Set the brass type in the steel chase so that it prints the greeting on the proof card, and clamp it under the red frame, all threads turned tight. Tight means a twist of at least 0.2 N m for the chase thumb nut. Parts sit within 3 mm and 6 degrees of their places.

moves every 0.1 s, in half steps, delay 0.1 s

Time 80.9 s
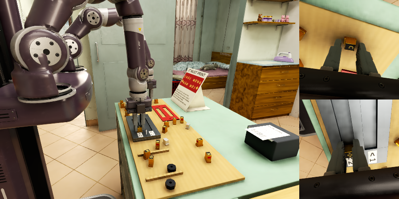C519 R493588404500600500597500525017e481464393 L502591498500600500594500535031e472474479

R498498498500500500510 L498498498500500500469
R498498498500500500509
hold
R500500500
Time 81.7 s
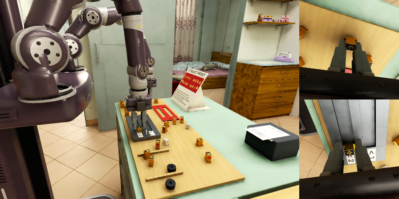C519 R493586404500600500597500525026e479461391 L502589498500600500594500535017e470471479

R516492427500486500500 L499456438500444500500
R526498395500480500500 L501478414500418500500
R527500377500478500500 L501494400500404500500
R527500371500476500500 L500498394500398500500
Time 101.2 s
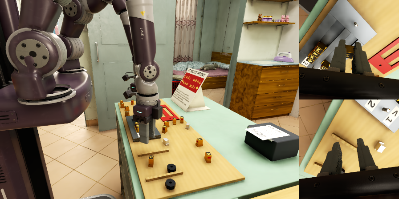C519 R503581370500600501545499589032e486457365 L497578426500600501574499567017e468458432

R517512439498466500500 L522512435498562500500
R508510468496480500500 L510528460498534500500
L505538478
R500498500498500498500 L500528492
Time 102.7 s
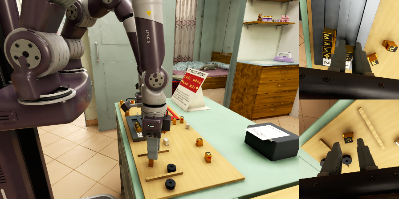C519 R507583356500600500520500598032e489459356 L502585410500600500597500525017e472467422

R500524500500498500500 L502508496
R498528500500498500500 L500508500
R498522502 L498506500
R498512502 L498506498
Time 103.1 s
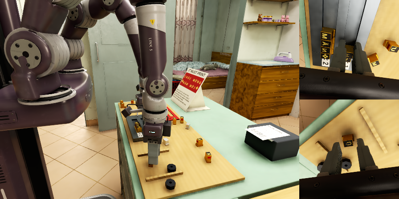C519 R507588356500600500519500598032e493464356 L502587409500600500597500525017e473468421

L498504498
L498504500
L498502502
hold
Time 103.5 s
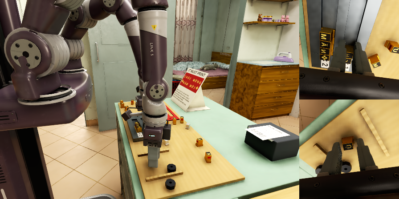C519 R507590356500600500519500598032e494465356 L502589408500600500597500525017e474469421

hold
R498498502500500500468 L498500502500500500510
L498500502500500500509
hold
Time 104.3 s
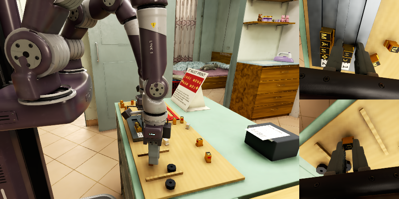C519 R507588356500600500519500598017e493464356 L503587409500600500597500525026e473469421

R494444536500466500500 L486472533500486500500
R493458564500438500500 L479492563500476500500
R489480592500412500500 L471498591500466500500
R488494610500398502500 L466498604500458500500
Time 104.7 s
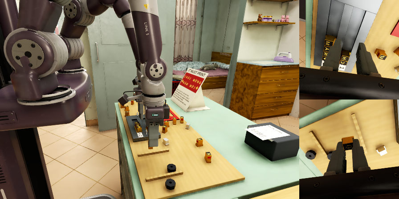C519 R506578366500600500485500599017e486456361 L499582418500600500593500537032e470463426

R486498613502394502500 L462498608502456500500
R484500613502392502500 L462498608502456500500
R484500613502390500500 L464498608502456500500
R486500613504390500500 L464498610502456500500
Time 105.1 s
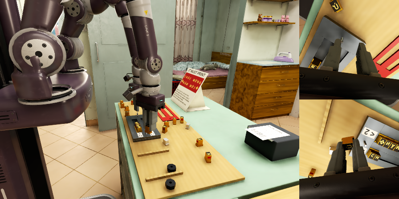C519 R504578390500600498420501559017e483456376 L492581441500600499576500565032e469459441

R486500611504392502500 L462500610502456502500
R487502599502404502500 L464500608502458500500
R488506579502424500500 L464498608502456500500
R494516544502452500500 L464498606502456502500
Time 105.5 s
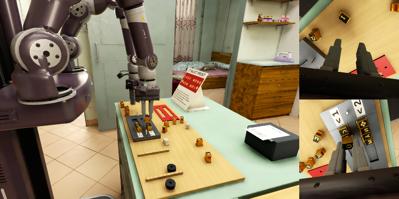C519 R501578412500600499401500490017e479459390 L485582465501600499551500586032e465458458

R497532510 L464498608502456502500
R500534492 L469504596502462500500
L476510575504470500500
L483510547504482502500
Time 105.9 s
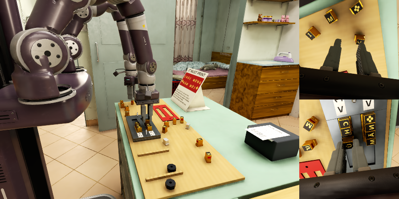C519 R501584415500600500403500475017e480464394 L478582487501600499524501597032e460459474

L493504520
R498500496 L498500504502498500500
hold
hold
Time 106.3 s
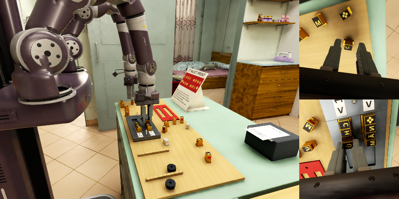C519 R501584414500600500403500475017e480465394 L477584491500600500518500598032e459461478

hold
hold
hold
R500498498 L500496496
L500496494
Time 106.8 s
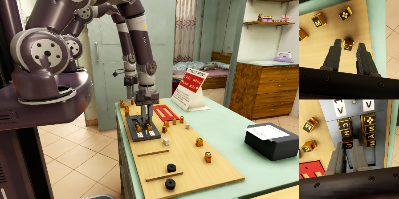C519 R501584415500600500403500475017e480465394 L477584491500600500518500598032e459461478

hold
hold
hold
R498500496500498500500 L500508500
R498504494 L500518500
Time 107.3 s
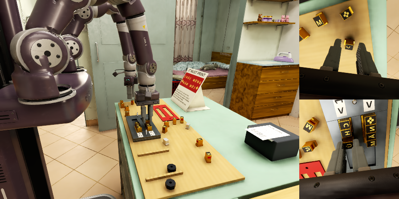C519 R501584414500600500403500475017e480465394 L477583491500600500518500598032e459460478

R498508494 L500528500500502500500
R500508496 L500530500
R500508496 L498522498
R498506496 L498510498
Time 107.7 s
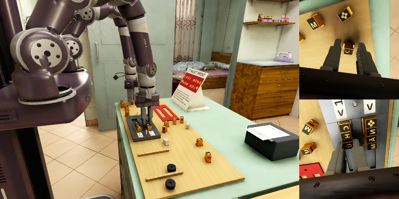C519 R501586414500600500403500475017e481466395 L477589491499600500519501598032e462465480

R498504496 L498504498
R498504496
hold
hold
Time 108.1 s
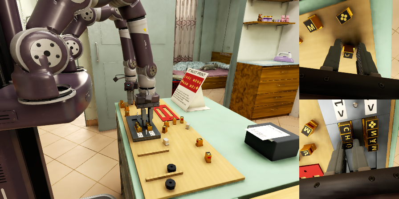C519 R501587414500600500403500475017e481467395 L477591491500600500519500598032e462467480

R498496498
R498488498
hold
R498496498
hold
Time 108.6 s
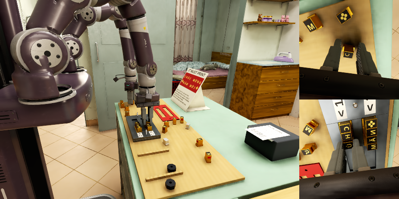C519 R501586413500600500403500475017e481466394 L477591491500600500519500598032e462467480

hold
hold
R500496500
R500494502
R498498502
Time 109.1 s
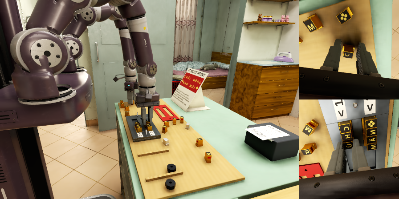C519 R501586414500600500403500475017e481466394 L477591491500600500519500598032e462467480

R498506500
R500508496
R500506494
R498504496
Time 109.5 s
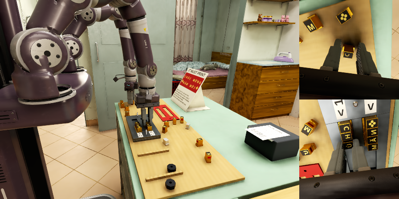C519 R501587414500600500403500475017e481466395 L477591491500600500519500598032e462467480

R498506498
hold
hold
R498496496
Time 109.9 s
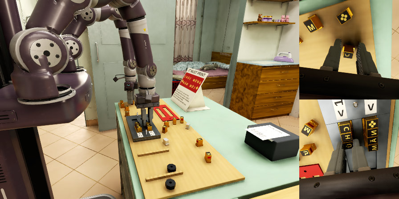C519 R501587414500600499403500475017e481467395 L477591491500600500519500598032e462467480

R498488496
hold
hold
hold
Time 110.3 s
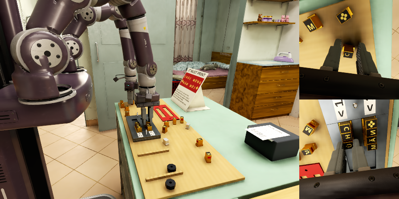C519 R501586413500600500403500475017e481466394 L477591491500600500519500598032e462467480

R500500500
hold
hold
R498494500
R500494502
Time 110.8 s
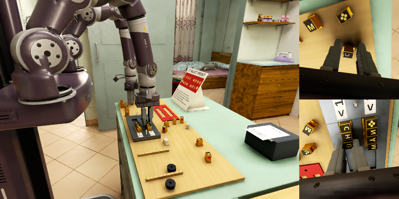C519 R501586414500600500403500475017e481466394 L477591491500600500519500598032e462467480

R500500502
R500506500
R500508498
R500506496
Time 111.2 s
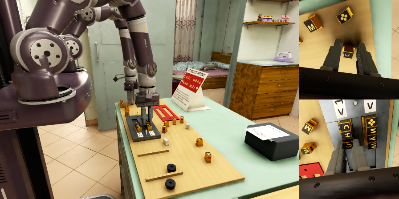C519 R501586414500600499403500475017e481466395 L477591491500600500519500598032e462467480

R500504496
R500506496
hold
hold
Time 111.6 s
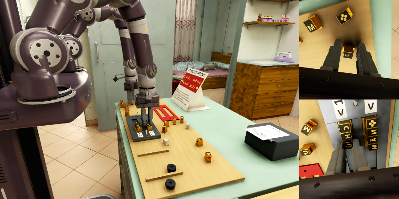C519 R501587414500600500403500475017e481467395 L477591491500600500519500598032e462467480

R500496496
R500488496
hold
R500496500
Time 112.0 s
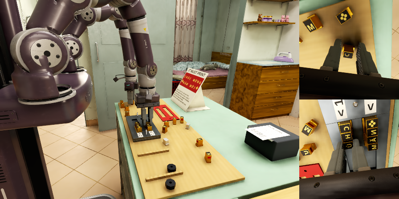C519 R501586414499600499403499475017e481466395 L477591491500600500519500598032e462467480

hold
hold
hold
R498496500
R498494502502502500500
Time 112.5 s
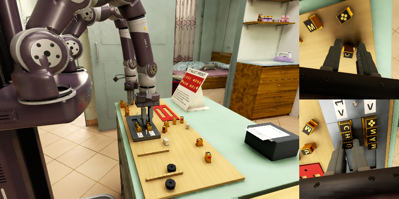C519 R501586414500600499403499475017e481466395 L477591491500600500519500598032e462467480

R498498502
R498506500
R498508496
R498506494
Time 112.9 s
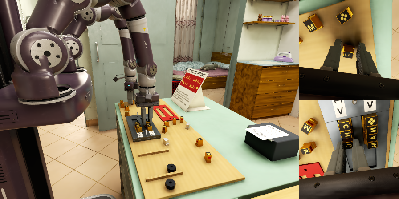C519 R501587415500600500403500476017e481466395 L477591491500600500519500598032e462467480

R498504496
R498506496
hold
R498506496500500500500
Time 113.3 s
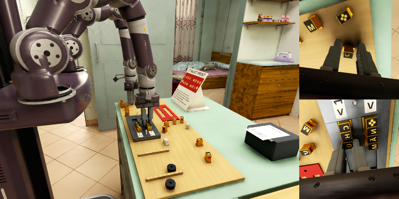C519 R501587414500600500403500476017e481467395 L477591491500600500519500598032e462467480

hold
hold
R498496496
R498488496
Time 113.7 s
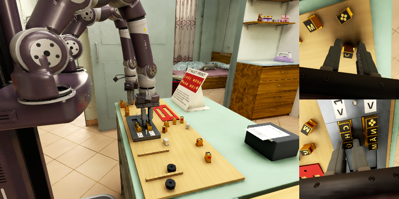C519 R501587414500600500403500475017e481467395 L477591491500600500519500598032e462467480

hold
R498496498
hold
hold
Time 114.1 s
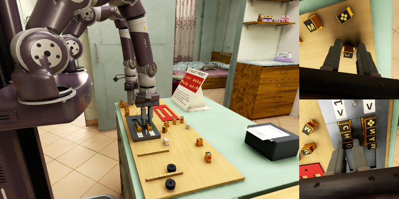C519 R501586414500600500403500476017e481466394 L477591491500600500519500598032e462467480

hold
R498496500
R498496502500498500500
R498500502
R500506500
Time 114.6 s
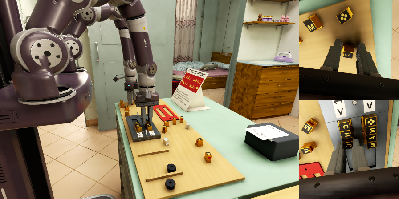C519 R501586414500600500403500475017e481466395 L477591491500600500519500598032e462467480

R500506496
R500506494
R498506496
R498506496
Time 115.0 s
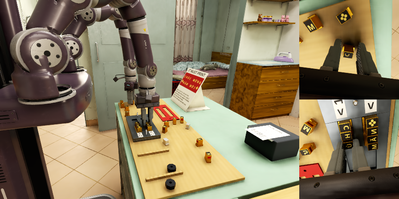C519 R501587414500600500403500475017e481467395 L477591491500600500519500598032e462467480

hold
hold
R498502496
R498498496
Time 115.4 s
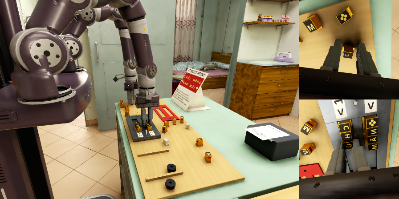C519 R501587414500600500403500475017e481467395 L477591491500600500519500598032e462467480

R500498492
R501498490
hold
R498500498
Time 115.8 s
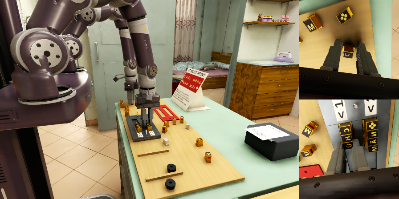C519 R501587413500600500403500475017e482466394 L477591491500600500519500598032e462467480

hold
hold
R498500498500500500510 L498498498500500500468
R498500498500500500509
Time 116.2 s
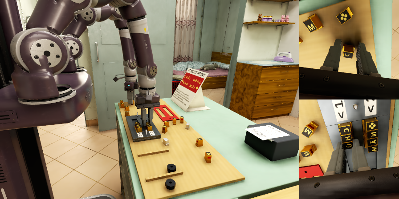C519 R501587413500600500403500475017e482467394 L477591491500600500519500598032e462467480

hold
hold
R500486498 L500484498
R500466498 L500460498
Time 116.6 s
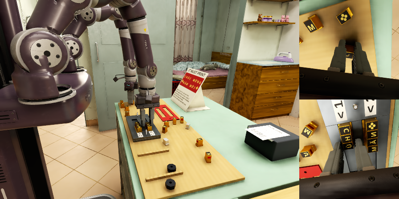C519 R501587413500600499403500475026e482467395 L477591491500600500519500598017e462467480

R503460490500510500506 L503444486502506500500
R509476476500528500500 L508440462500516500500
R520492459500550500500 L520454435500528500500
R531498442500572500500 L529476407500540500500
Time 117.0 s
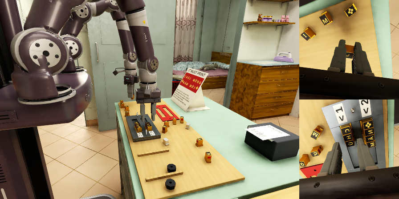C519 R503581410500600500401500489032e480462391 L479580486500600500526500596017e459458475

R536500432500586500500 L534494390498548500500
R534500428500590500500 L534500386498550500500
R532498428498590498500 L534498386498550500500
R534498430498590498500 L534498386496550500500
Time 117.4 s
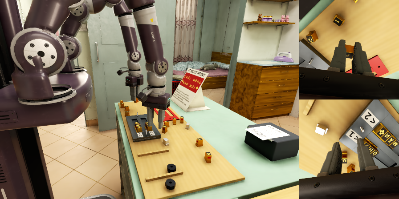C519 R510581396499600501413499550032e486461382 L486578463499600502558499581017e463456459

R531504438498580500500 L534500388496552500500
R525512451498562500500 L534500386498552500500
R514512469498538498500 L534500386498550498500
R505504486500518498500 L532500386496550500500
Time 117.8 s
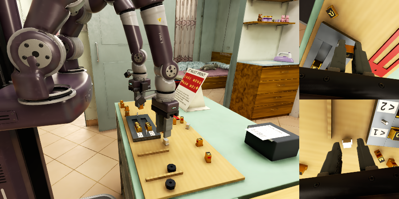C519 R517583384499600500450500587032e490462374 L494578439499600502584499554017e466457443

L529502399496546500500
L522508421496534500500
L515520447498522500500
L510536468
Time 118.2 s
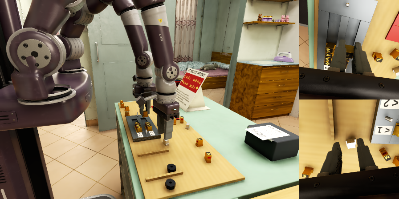C519 R517583383500600500454500589032e491463373 L499579419500600501596500528017e468460429

L503534484
L500518494498500498500
hold
hold
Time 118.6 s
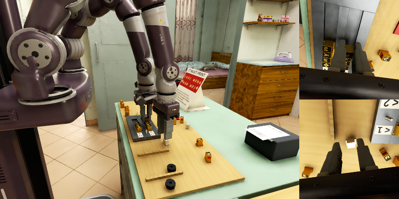C519 R517583383500600500454500589032e491463373 L500585416500600500597500525017e472465426

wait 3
R498500502 L498498502
hold
R498498502
hold
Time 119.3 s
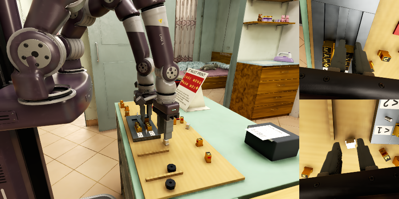C519 R517583383500600500454500589032e491463373 L500585417500600500597500525017e472465426

hold
R498508502 L500502498
R496518504500502500500 L500506494
R496526504 L500508496
R498528502 L500510498
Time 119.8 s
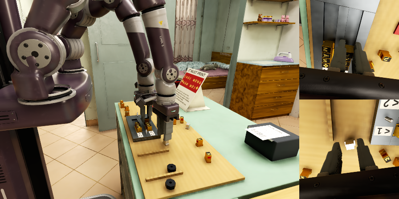C519 R517585383500600500455500589032e492464374 L500586416500600500597500525017e472466426

R498520502 L498508498
R496512500 L498506498
L498504498
L498504500
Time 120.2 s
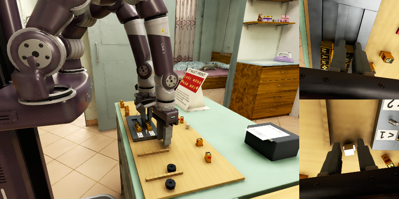C519 R517590384500600500455500589032e494468375 L501588415500600500597500525017e473468425

hold
hold
hold
R500498500500500500468 L498500500500500500510
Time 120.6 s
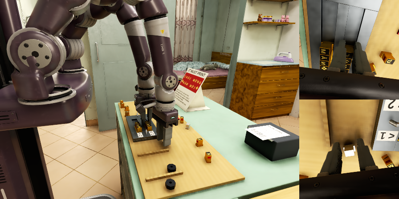C519 R517590384500600500455500589032e494468375 L501589415500600500597500525017e473468425

L498500500500500500509
hold
R498498502
R498484502 L498484502
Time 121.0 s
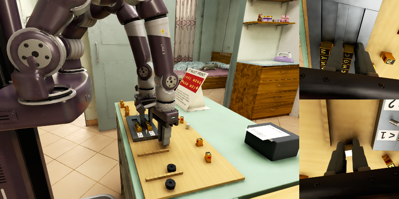C519 R517590384500600500455500589017e494468375 L501589415500600500597500525026e473468425

R498460500 L498458502
R492446508498512500500 L491452512500500500506
R481444521498530500500 L478472533500498500500
R470458540500554500500 L462492564500496500500
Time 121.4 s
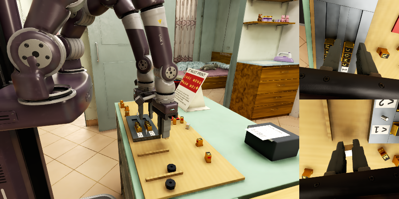C519 R516582385500600500461500592017e491463374 L500582417500600500597500526032e470463426

R457480558500576500500 L447498589500494500500
R448494567500590500500 L438498605500492500500
R446498569502594500500 L434498609500492500500
R444498569502596500500 L432498610502492500500
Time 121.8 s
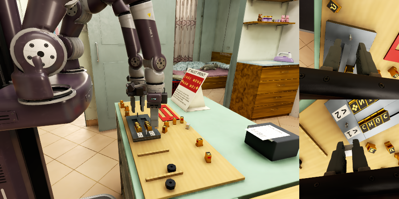C519 R507578397501600499518501598017e483458381 L489582437500600499595500530032e467459437

R444500569502596500500 L434498609502492500500
R444500569502596500500 L434498607502492502500
R446500567502596500500 L434498607502494502500
R453502560502584500500 L443502597500494500500
